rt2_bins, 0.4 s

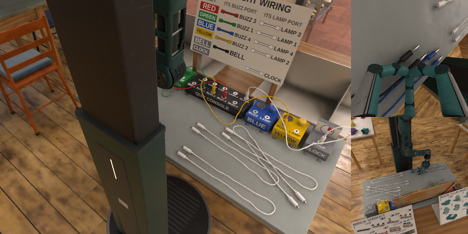R 121 147 26, -2 -51 -86, -89 -39 26, 2, tips 0 -10 136, 6 3 133, -9 5 137. Base. Camera -417 -411 781, 57 43 -70, 60 -80 1

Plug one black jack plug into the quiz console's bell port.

0 128 128 129 128 128 128 255 128 130 127 126 127 127 130 127 127 128 128 128
